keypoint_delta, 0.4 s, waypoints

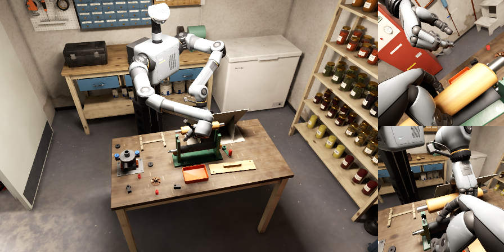R -1 964 994, -55 83 11, 40 14 91, 19, tips 17 22 123, 26 71 125, 6 44 75, -13 40 66. L 77 1009 1127, -2 99 15, -23 -15 96, 42, tips 17 -17 123, 26 -76 125, 6 -76 124, -15 -76 121. Base. Camera 1288, 1 66 75, 100 -1 0

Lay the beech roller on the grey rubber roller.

R500500500498498497501500505t500500500i500500500m500500500r500500500 L489526499505501486495497515t505453481i498529491m500517494r500507499 B500500500
